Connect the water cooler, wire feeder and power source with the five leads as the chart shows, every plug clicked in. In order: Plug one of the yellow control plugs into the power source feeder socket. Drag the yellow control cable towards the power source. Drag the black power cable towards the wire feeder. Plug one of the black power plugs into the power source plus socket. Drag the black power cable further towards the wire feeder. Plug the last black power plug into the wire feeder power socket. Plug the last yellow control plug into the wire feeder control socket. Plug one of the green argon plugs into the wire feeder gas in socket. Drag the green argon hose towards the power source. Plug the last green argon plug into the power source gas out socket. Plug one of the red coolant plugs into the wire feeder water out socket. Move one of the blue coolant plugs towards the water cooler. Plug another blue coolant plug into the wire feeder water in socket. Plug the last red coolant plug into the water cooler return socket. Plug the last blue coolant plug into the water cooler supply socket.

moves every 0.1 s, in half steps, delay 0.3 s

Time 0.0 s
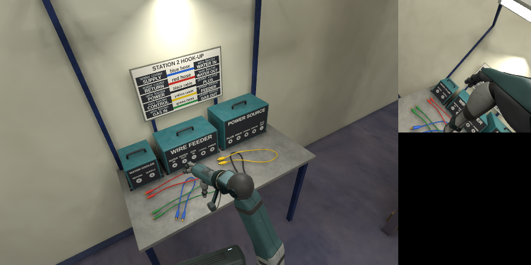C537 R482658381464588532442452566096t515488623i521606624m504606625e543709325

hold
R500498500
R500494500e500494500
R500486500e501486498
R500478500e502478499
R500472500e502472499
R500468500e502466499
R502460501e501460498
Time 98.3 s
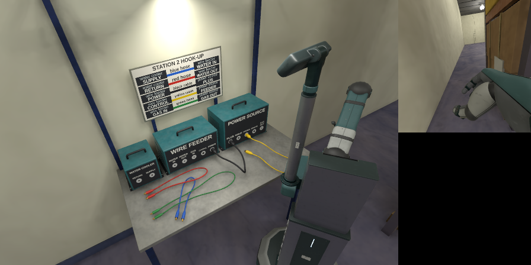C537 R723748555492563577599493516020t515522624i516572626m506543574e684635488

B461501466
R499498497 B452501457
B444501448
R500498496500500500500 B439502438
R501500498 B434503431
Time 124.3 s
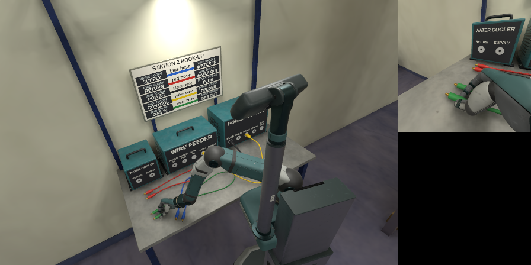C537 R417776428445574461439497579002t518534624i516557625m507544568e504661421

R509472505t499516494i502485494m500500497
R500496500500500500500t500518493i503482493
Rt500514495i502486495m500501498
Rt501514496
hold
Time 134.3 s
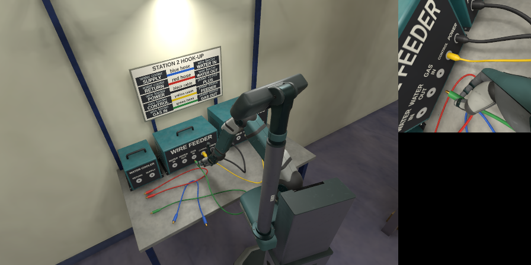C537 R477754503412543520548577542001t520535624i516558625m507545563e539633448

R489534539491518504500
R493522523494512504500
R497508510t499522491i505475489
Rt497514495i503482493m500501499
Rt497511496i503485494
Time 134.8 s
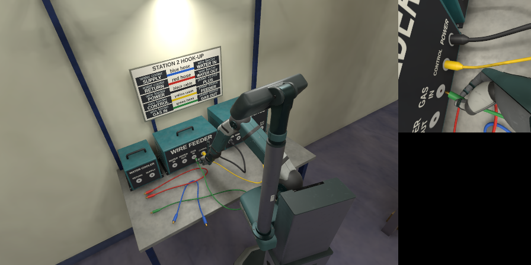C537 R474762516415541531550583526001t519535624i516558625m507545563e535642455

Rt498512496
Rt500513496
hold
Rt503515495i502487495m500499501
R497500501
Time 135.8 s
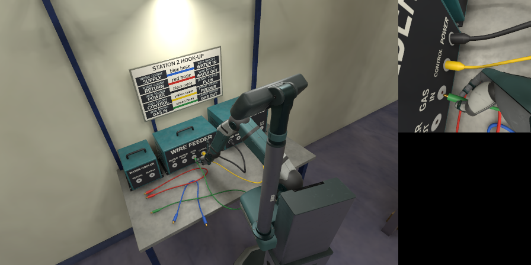C537 R473762517415541532550583526003t516533624i517557625m507545563e534643456

R495500511t504515495i501487495
R494498512
R495498509
R496498507500500500500t505518494i502484494
Rt506521492i503481492
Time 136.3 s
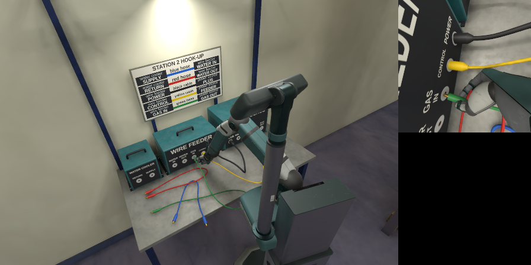C537 R472762519415542532550583526003t515533624i517558625m507545563e534644456

Rt507524491i504478491
Rt508528488i505474488
R501498498t508530486i506472486
R505498489t508531486i506471486
R506498488500498500500
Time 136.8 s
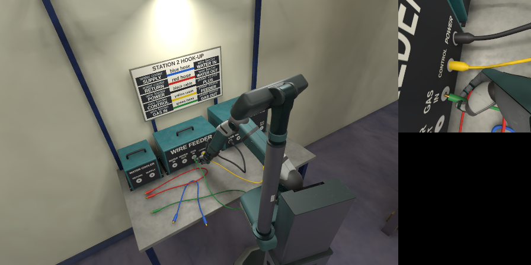C537 R472762519415542531550582526002t515534624i516558625m507545563e534644456

Rt504526489i505475488
R502500496t500517494i503481492m500501499
Rt498511497i502486495
hold
Rt499512496
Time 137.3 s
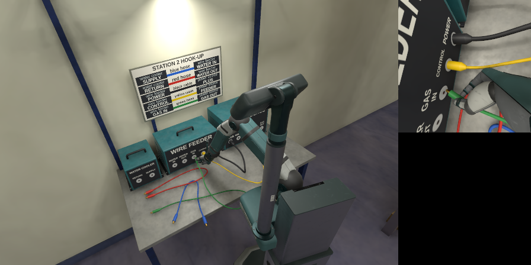C537 R473762517415542531550582527001t521536624i516558625m507545563e534643456

Rm500499501
R498500499
hold
hold
hold
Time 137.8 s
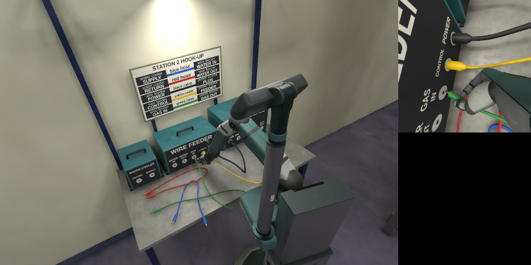C537 R473762517415542531550582527002t520534624i516558626m507545562e534643456

R502494501497492489500
R504490502495482479500
R503486504493476474500t499514495i503484494
R503488504492476476500t498513496i502486495
R501490503495484484500
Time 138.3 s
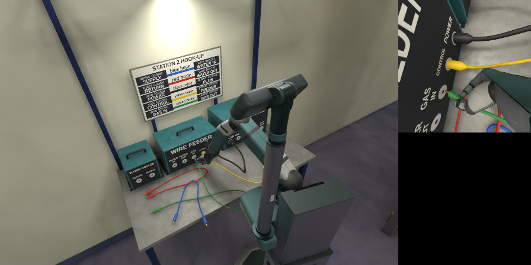C537 R473761517416548525554579528002t520534624i516558626m507545563e535642455

hold
hold
hold
hold
hold
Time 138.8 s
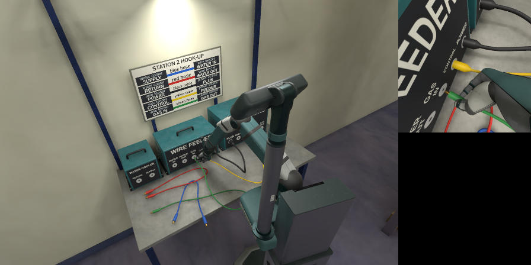C537 R474760517420559514560573532003t518534624i516558626m507545563e536641455

hold
R498504504
R496506507
R497506510
R497502510
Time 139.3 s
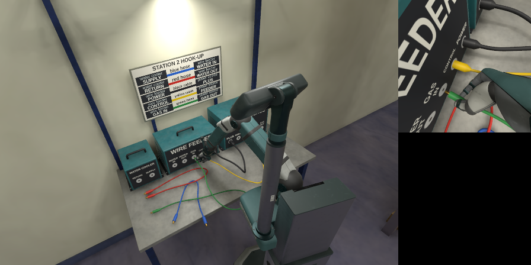C537 R473760517420559514560573532003t518534624i516558626m507545563e536642456

R495500509
R495498511
R495500509
hold
Rt501516494i503482493
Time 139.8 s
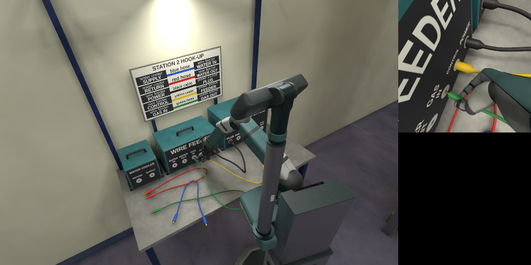C537 R472761519420559514560573532002t518534624i516558625m507545563e535643457

R499498502t502519492i504479491
R498498504500498500500t503524490i505475489
R500498509503490495500t503526488i506472486
R500496513503482490500t503528487i506470484
R498496517
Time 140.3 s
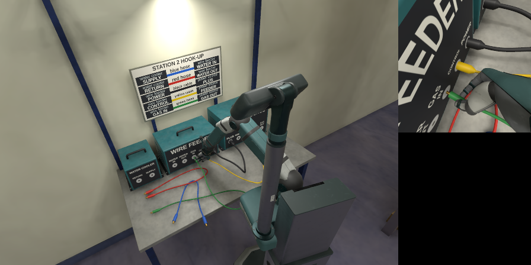C537 R472761520421559514560573532002t518535624i516558626m507545563e535644457

R493496519
R489496517t503528487
R487496516
R487498516
R487496516
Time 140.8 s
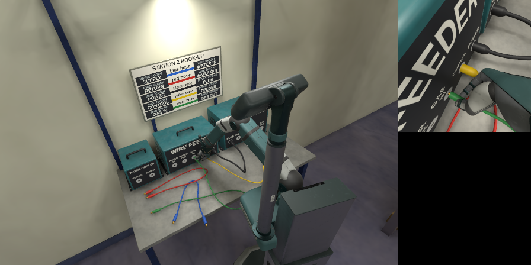C537 R472761522423563508561570538001t517536624i516558625m507545563e535645458

hold
R491502504502498501500t502520491i505477489
hold
Rt502522490i505476488
Rt502523489i505475487
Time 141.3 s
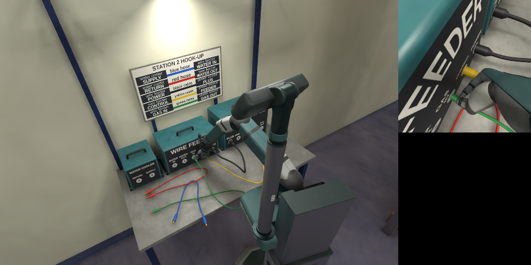C537 R472760524423563508561570538000t517540622i516554624m507545563e535645459

R495502502
R499500497
R500500496
R503500495
hold
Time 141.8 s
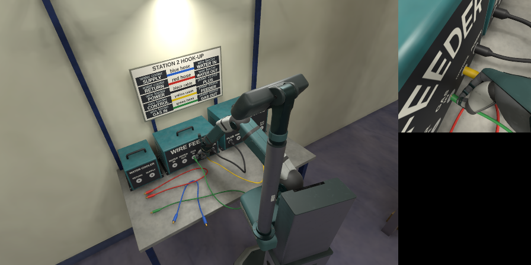C537 R472760524422563508560570538000t517540622i517553624m507545563e536645459

Rt501519491i504479488
Rt500514493i503483491
Rt498497502i499502501m499499511
Rt498500501i500499500m499499508
Rt498497501i499503500
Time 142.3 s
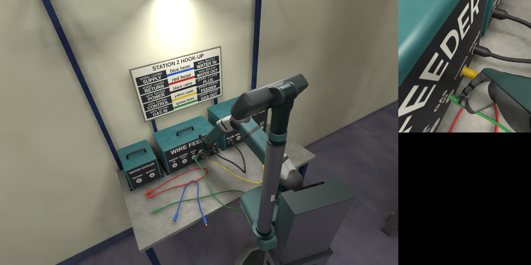C537 R473760523422562508560570539000t518543622i517551624m507545563e536644458

Rt499491501i499509501m500500502
Rt499486501i499514501m500500502
Rt499487501i499514501m500500502
Ri499508501m500500502
Ri499503500
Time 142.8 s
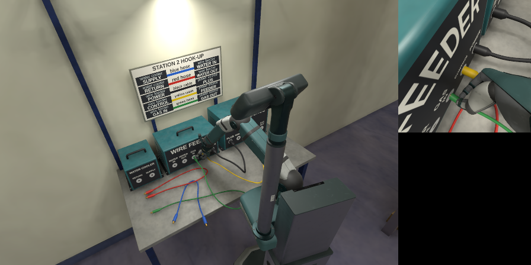C537 R472760523422563508560570539004t516533624i516560625m506544572e536645458

hold
hold
hold
hold
R500502496501510507500
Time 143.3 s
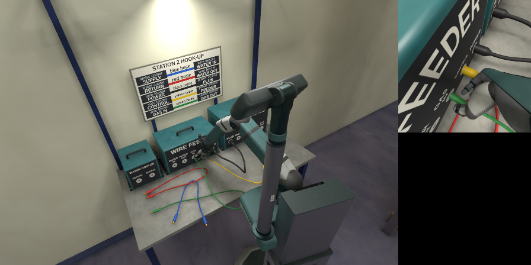C537 R472760523422563508560570539015t515526624i515567625m506544574e536645458

R499506493503520515500
R498508490505524521500
R498508490504524522500
R498508490504524522500
R498508490502524523500
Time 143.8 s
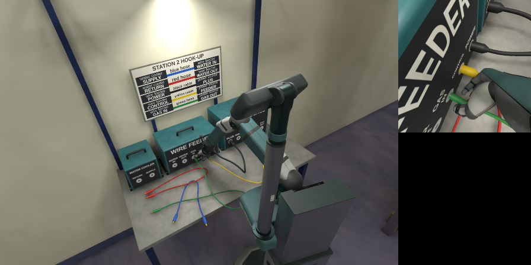C537 R472761522418555518558575533015t515525624i515568625m506544574e535644458

R498508490502522523500
R497508492503520521500
R499506493502512514500
hold
hold
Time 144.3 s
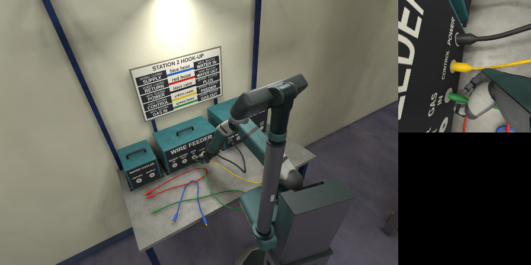C537 R471762521414537536547585524015t515525624i515568625m506544574e534645457

hold
Rt500504500i500496500
R499500502
Rt500504500i500496500
Rt500503500i500495500
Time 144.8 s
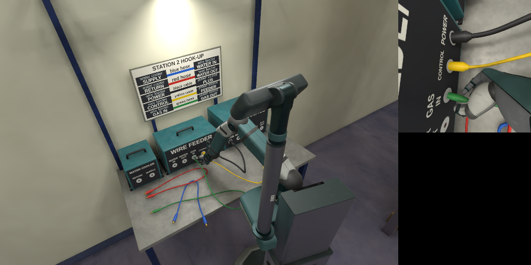C537 R471763520414535537545586524014t515526624i515567625m506544574e533645457

Rt500503500
Rt500503500i501495500
Rt500503500i501495500
Rt500503500i500499500
Rt500504499i501494498
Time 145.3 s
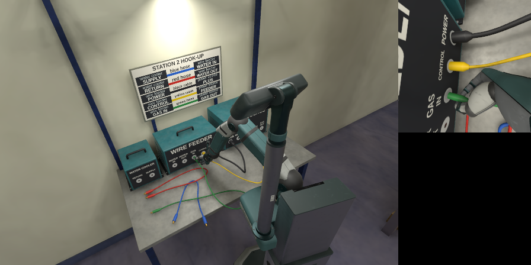C537 R471763520414535537545586524006t515531624i515561626m506544574e533646457

Rt502516494i503483493m500500498
Rt503527489i505472487m500500497
Rt503529487i505470485m500500497
Ri505470485m500500497
Rm500500497
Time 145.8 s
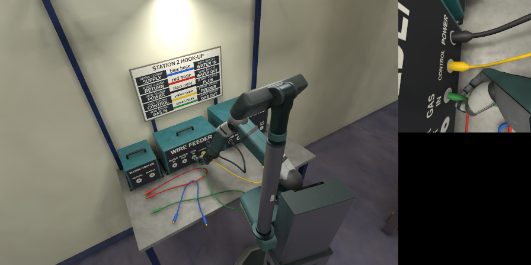C537 R471763520414535537546586524002t516534623i516558625m506544572e533646457

Rm500500497
Rt502521491i504476489m500500497
Rt501514495i502483493m500500497
Rt501511497i502486495m500500497
Rm500500497
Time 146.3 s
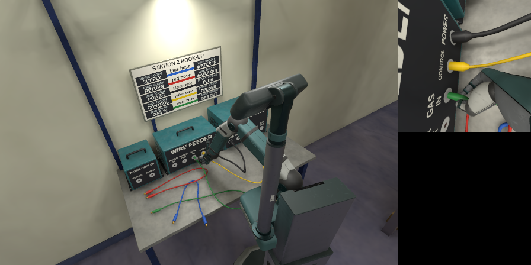C537 R471763520414535537546586524001t516535623i516558625m506544568e533646457

R499500497t501512496m500500497
R498500495498502499500
R497500496
R496500503498500499500t501514495i503485494m500501499
R495498506t501517494i503482493
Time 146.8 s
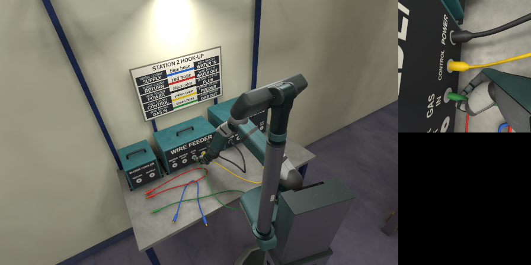C537 R471763520414535538545586523002t516534624i516558625m506544564e533646457

R492496512t501519493i503480492
R491496513t502521492i504477490
R491496513t504524490i505474488
Rt505526489i506472486
Rt505527488i506470485
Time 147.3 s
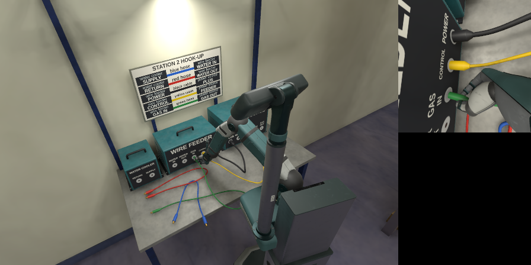C537 R470763521415537537546586522002t514535623i516558625m506545563e533646457

hold
hold
R496498503
R497500496501500503500
R499502493
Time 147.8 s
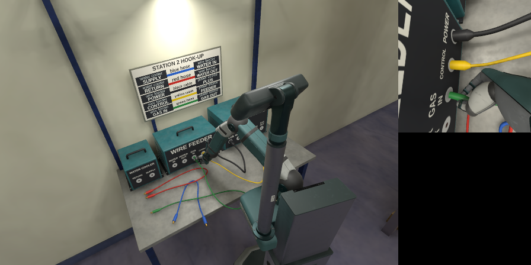C537 R470763521415537537546586522001t514536623i516558625m506545563e533646457

R501502494
R501502494
hold
hold
R501498503
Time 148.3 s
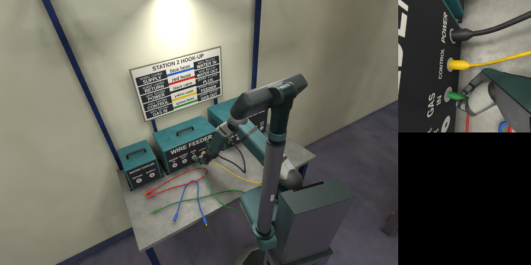C537 R470763520414536538545586522001t516535623i516558625m506545563e533646457

R503492511t504522489i505477487
R503490515
R501490516502502501500
R497488519t506521490i505476487
R498488521
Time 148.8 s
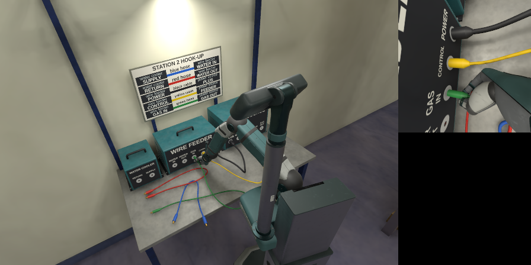C537 R469763520415537537546586522000t513543621i517551623m507545562e532646457

R497488523
R495488522t507521490i505475486
R494488521
R494490520
R494492520
